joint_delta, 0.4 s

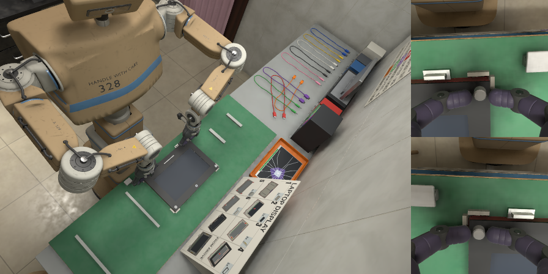R joints 89 10 -110 99 -70 -5 87, 341 -119 21, 0 1 -100, -1 100 1, 15, tips 0 -17 130, 0 15 130. L joints 90 12 -113 101 -68 -4 88, 342 134 21, 0 0 -100, -1 100 0, 16, tips 0 17 129, 0 -15 130. Torso joints 554. Base. Camera 602 -348 1012, -19 48 -85, 73 65 21

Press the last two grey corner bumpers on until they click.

R526505501525497518519504t500499500i500503500 L518508513525485512516503t500502501i500498500 T502 B500500500
